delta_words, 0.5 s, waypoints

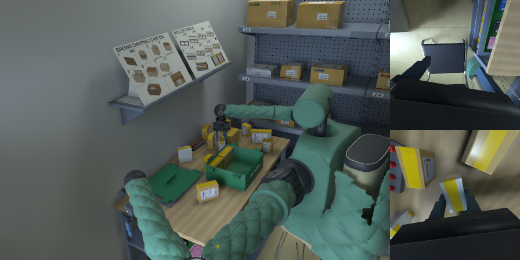R 126 1010 1894, 0 100 0, 100 0 5, 43. L -254 880 955, 0 100 0, 69 0 72, 110. Base. Camera 1103, -2 44 90, 100 5 0

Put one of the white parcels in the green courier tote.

R right 7 up 121 near 17 tipaway 1 cw 3 tipleft 1 close 12 L tipaway 0 B500500500
